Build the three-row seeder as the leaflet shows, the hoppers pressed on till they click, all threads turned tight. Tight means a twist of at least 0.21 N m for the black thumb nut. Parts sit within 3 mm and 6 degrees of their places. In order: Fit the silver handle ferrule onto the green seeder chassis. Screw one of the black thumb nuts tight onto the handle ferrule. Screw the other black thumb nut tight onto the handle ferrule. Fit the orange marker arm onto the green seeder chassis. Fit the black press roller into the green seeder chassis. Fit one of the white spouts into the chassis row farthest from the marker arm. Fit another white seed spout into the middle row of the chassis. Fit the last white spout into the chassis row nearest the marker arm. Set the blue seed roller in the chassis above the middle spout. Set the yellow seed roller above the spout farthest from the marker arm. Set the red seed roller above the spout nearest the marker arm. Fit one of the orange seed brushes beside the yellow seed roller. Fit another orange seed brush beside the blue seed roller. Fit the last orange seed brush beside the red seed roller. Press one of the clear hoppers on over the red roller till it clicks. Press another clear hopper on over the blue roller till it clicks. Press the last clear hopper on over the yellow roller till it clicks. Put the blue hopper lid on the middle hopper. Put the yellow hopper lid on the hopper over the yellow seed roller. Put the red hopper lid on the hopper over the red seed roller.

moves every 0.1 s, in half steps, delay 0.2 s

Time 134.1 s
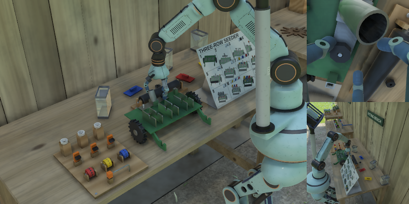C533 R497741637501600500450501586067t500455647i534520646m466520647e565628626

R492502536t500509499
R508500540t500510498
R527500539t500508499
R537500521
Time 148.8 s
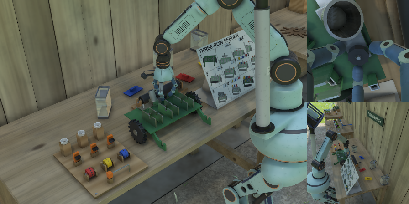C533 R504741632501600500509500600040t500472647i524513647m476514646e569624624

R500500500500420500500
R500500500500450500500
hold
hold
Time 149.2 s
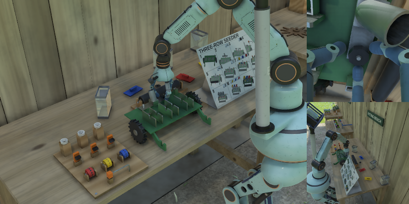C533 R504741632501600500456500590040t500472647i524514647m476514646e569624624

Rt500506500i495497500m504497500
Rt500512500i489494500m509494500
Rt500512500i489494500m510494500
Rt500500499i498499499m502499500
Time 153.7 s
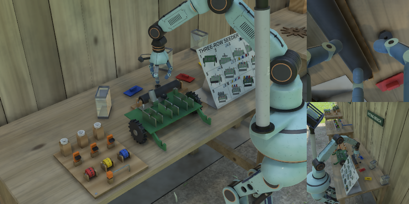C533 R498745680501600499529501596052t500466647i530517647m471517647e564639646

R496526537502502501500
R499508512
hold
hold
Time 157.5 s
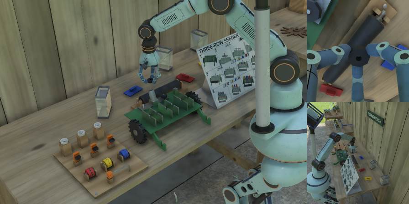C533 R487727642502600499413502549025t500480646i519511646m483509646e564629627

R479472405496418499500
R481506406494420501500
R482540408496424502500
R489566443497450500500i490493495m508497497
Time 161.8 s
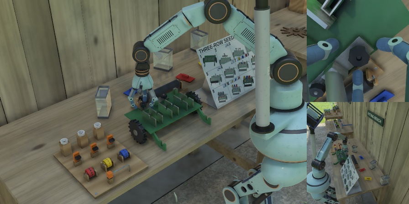C533 R481740614500600498419501559064t500460646i535520646m466520646e556635616

R500500500501502498500
R498498499503506500500
R498498499503506500500
R500498500501506498500
R500498500501506498500
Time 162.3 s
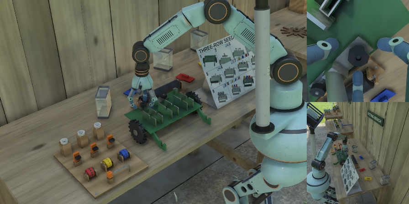C533 R481740614500600499421501561064t500460646i535520646m466520646e556635616

R497498500503506500500
R492498504
R489500509
R487502511
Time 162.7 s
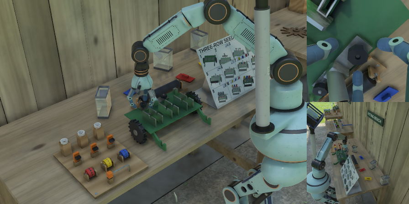C533 R480740614501600500424500564064t500460646i535520646m465520646e555635615

R487500511
R489500509
R488500506
R482500502
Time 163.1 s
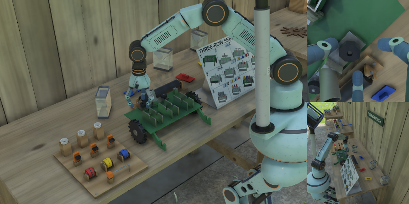C533 R477740616501600500423501564064t500460646i535520646m465520646e554638616

R471502496t500502500
R467502498m500500501
R467502506500500500500t500507500
R472500519t500509499
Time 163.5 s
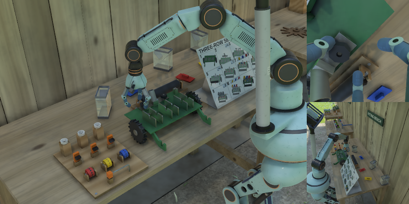C533 R472740616501600500423501564068t500454647i535520646m465520646e550642616

R478502531t500511499
R493502541t500512499
R512502545t500510499
R527500534
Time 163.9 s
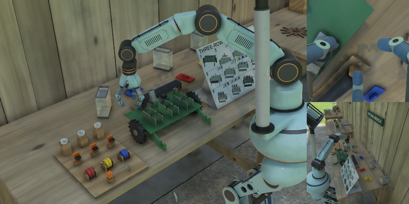C533 R467740620501600500424501565062t500463646i535520646m465520647e548646617

R533498516t500498500
R533498499t500495500
R531500488t500494500
R523500477t500494501
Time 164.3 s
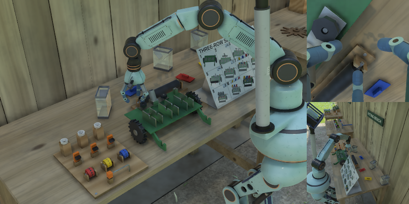C533 R475740625501600500423500564060t500466646i535520646m465520647e552641620

R512500469t500493501
R500500466t500494501
R488502469t500495501
R477502474t500499500
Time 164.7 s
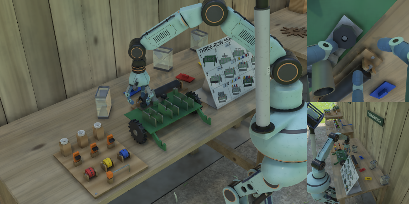C533 R478740620501600500423501564065t500458647i535520646m465520647e554638618

R471502482t500502500
R467502494t500504500
R467502506t500506499
R470500518t500508499
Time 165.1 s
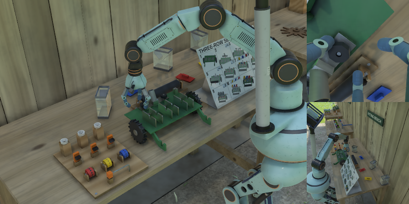C533 R472740616502600500423501564069t500453647i535520646m465520647e550642616

R478502531t500510499
R493500541t500512499
R511500547t500511498
R528500537t500504499
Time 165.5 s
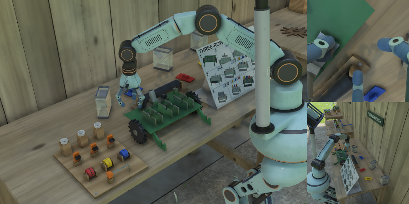C533 R468740621501600500424501565061t500464646i535520646m465520647e548646617

R533500519t500499500
R533500499t500496501
R531500488t500495501
R523498477t500495501
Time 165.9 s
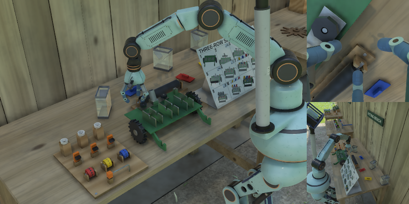C533 R474740625501600500423501564061t500465646i535520646m465520647e552641620

R512500469t500494501
R500500466t500494501
R488502469t500495501
R476502475t500499500
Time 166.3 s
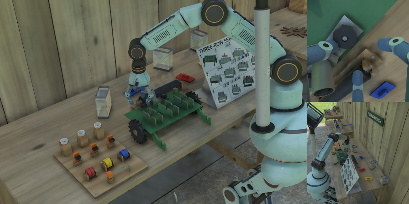C533 R478740620501600500423501564065t500458647i535520646m465520647e554638618

R470502484t500502500
R467502494t500504499
R468502504t500506499
R470500518t500508499
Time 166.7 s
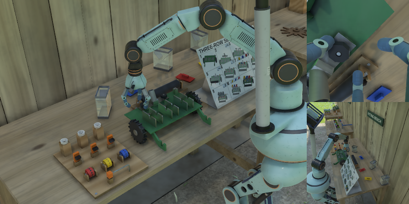C533 R472740616502600500423501564069t500453647i535520646m465520647e550642616

R478500531t500510499
R493500541t500512499
R511502547t500512498
R527500539
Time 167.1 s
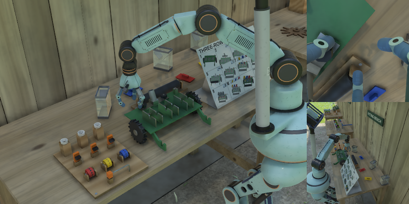C533 R467740620501600500424501565063t500462646i535520646m465520647e548646617

R533500519t500499500
R533500499t500496501
R531500488t500495501
R522498479t500494501
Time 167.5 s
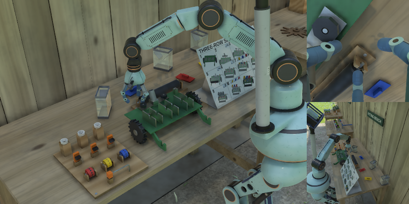C533 R474740625501600500423501564060t500465645i535520646m465520647e552641620

R511500471t500493501
R499500467t500493501
R487500466t500495501
R477502474
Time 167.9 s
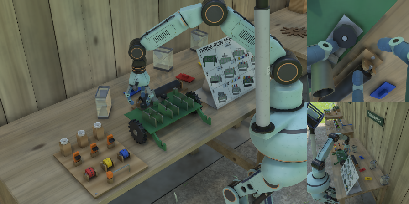C533 R478740620501600500423501564066t500458647i535520646m465520647e553638618

R472502485t500502500
R469502495t500504500
R467502506t500506500
R470502518t500508499
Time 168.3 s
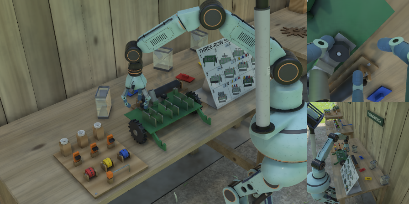C533 R473740616502600500423501564069t500453647i535520646m465520647e550642616

R476502530t500510499
R491502540t500512498
R508502547t500512498
R528500540t500506499
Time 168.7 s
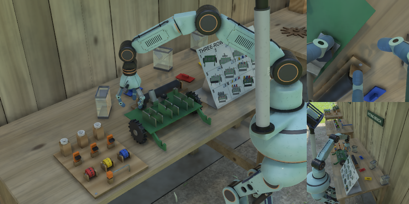C533 R468741621501600500424501565062t500463646i535520646m465520647e548646617

R535498520t500501500
R534500500t500496501
R531500488t500495501
R521500478t500495501
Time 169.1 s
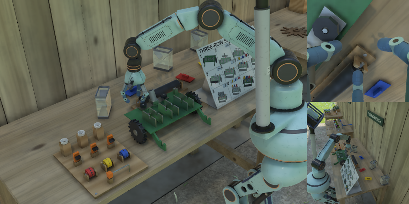C533 R474741625501600500423501564061t500465646i535520646m465520647e552641620

R512500469t500494501
R500500466t500493501
R492500467
R492502480
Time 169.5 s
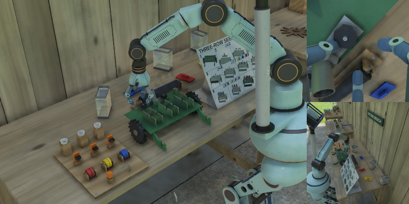C533 R478740620501600500423501564065t500459647i535520646m465520647e553638618

R496502492
Rt500502500
hold
R497500500t500503500
